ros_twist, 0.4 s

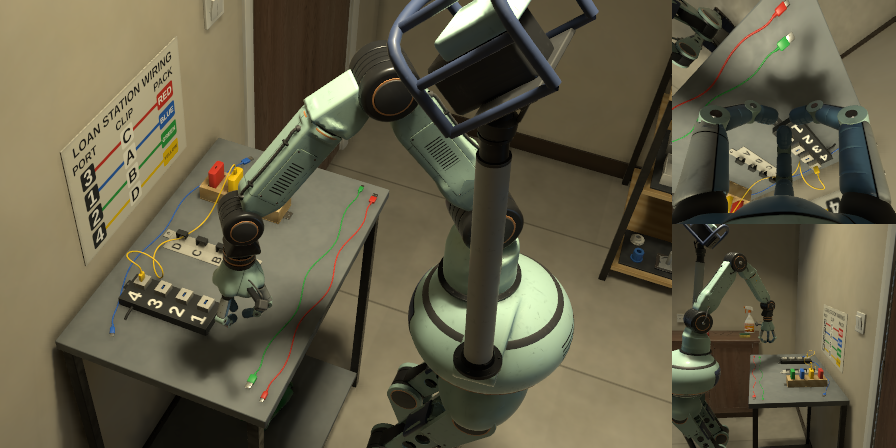R 366 270 123, 2 7 -100, 92 38 4, 15, tips 0 -16 133, 13 8 132, -13 8 133. Base. Camera -126 1216 1435, 22 -67 -70, -93 -36 5

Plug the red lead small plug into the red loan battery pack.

twist: {linear: {x: -0.046, y: 0.047, z: -0.003}, angular: {x: -0.01, y: -0.12, z: 1.17}}
gripper: {position: 0.016}
thumb: {thumb_x: 0.000, thumb_y: 0.000, thumb_z: 0.000}
index: {index_x: 0.000, index_y: 0.000, index_z: 0.000}
middle: {middle_x: 0.000, middle_y: 0.000, middle_z: 0.000}
cmd_vel: {linear: {x: 0.000, y: 0.000}, angular: {z: 0.000}}
